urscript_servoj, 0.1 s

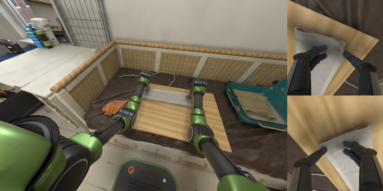R joints 1 41 69 -10 -67 -161, 779 -245 64, 9 4 -100, -95 32 -7, 40, tips 0 -29 145, 12 28 146, -12 28 146. L joints -7 42 67 -14 -67 -155, 780 150 64, 8 -5 -100, 96 27 7, 40, tips 0 29 145, 12 -28 147, -12 -28 146. Torso joints 237. Base. Head 14 48. Camera 111 19 719, 65 16 -74, 24 -97 0
servoj([0.0172, 0.7196, 1.2089, -0.1763, -1.1714, -2.8086]) # right
rq_move(174) # right
set_thumb([0.000, -0.029, 0.145]) # right
set_index([0.012, 0.028, 0.146]) # right
set_middle([-0.012, 0.028, 0.146]) # right
servoj([-0.1262, 0.7394, 1.1725, -0.2374, -1.1772, -2.7099]) # left
rq_move(173) # left
set_thumb([0.000, 0.029, 0.145]) # left
set_index([0.012, -0.028, 0.147]) # left
set_middle([-0.012, -0.028, 0.146]) # left
set_torso([0.237])
set_base([0.000, 0.000, 0.0000])
set_head([0.2432, 0.8364])

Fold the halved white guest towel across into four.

servoj([0.0175, 0.7461, 1.1626, -0.1777, -1.1505, -2.8046]) # right
rq_move(175) # right
set_middle([-0.012, 0.029, 0.146]) # right
servoj([-0.1249, 0.7668, 1.1265, -0.2386, -1.1576, -2.7057]) # left
set_index([0.012, -0.029, 0.147]) # left
set_middle([-0.012, -0.029, 0.146]) # left
set_base([0.000, 0.000, 0.0001])
set_head([0.2408, 0.8366])
